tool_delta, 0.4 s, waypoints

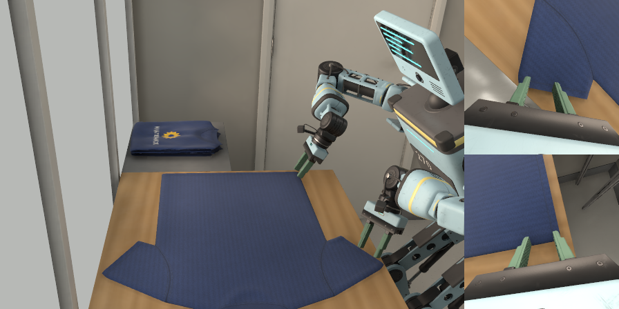R 266 844 1556, -49 87 -5, -9 0 100, 45. L 407 841 1108, -33 91 -26, -61 1 79, 45. Base. Camera 874, 1 45 89, 100 -3 0

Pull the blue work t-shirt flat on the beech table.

R494500511500500500500 L496500513499501500500
